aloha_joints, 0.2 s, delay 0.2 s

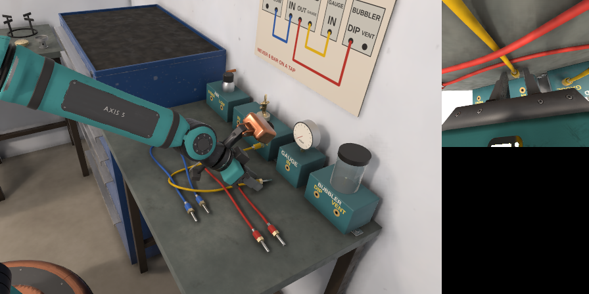R joints 16 0 123 -21 12 25, 721 -208 16, 67 -27 -70, 37 93 0, 32. Camera 232 -662 606, 51 62 -59, 79 -61 4
[0.282, 0.000, 2.147, -0.368, 0.206, 0.431, 0.30]

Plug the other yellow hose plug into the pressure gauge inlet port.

[0.283, -0.001, 2.146, -0.361, 0.209, 0.423, 0.00]
